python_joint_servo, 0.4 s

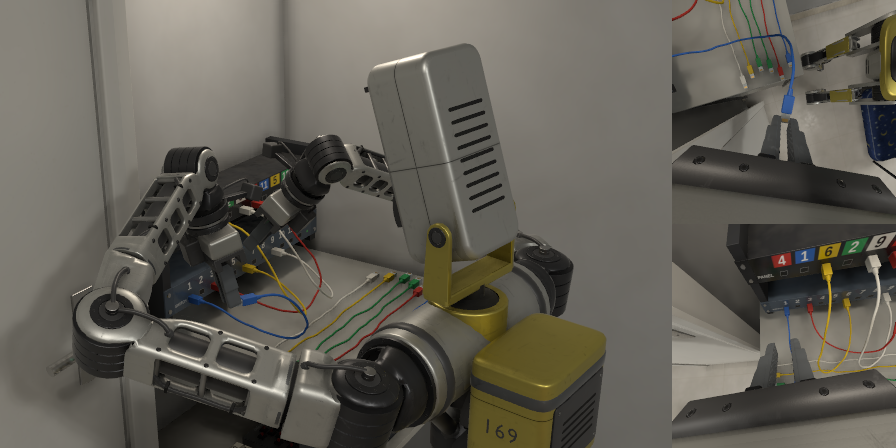R joints 95 33 -65 110 67 -96 58, 497 -84 224, 63 14 -76, 23 -97 1, 20. L joints 107 34 -75 98 118 -102 -40, 387 89 219, -9 -22 -97, -93 38 0, 10. Torso joints 324. Base. Camera -525 983 832, 58 -73 -37, -78 -63 0
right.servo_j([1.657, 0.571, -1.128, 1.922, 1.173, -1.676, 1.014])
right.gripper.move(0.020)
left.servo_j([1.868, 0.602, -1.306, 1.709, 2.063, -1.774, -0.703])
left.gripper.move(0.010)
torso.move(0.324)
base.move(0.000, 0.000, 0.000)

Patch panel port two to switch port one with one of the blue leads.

right.servo_j([1.603, 0.772, -0.941, 2.100, 1.480, -1.578, 0.659])
left.servo_j([1.867, 0.252, -1.354, 1.458, 2.001, -1.700, -0.726])
left.gripper.move(0.000)
